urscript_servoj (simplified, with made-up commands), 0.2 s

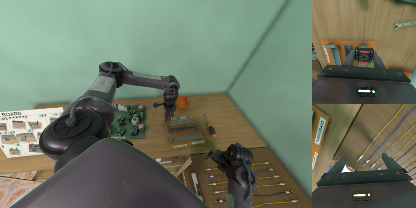R joints 0 -2 -15 103 -10 -104 25, 431 -102 60, 0 0 -100, 0 -100 0, 110. L joints 80 53 -99 92 -73 -7 86, 479 288 96, 0 0 -100, 67 74 0, 51. Torso joints 804. Base. Head 43 48. Camera 113 56 713, 49 46 -75, 68 -73 0
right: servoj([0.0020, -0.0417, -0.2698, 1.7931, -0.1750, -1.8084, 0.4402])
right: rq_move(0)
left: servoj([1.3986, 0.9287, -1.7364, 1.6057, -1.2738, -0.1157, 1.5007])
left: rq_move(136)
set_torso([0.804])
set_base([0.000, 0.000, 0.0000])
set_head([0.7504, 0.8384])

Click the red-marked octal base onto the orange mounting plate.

right: servoj([0.0014, -0.0415, -0.2715, 1.7945, -0.1748, -1.8090, 0.4416])
left: servoj([1.3329, 0.8142, -1.7433, 1.4773, -1.2133, -0.1384, 1.5305])
left: rq_move(159)
set_base([0.000, 0.000, 0.0001])
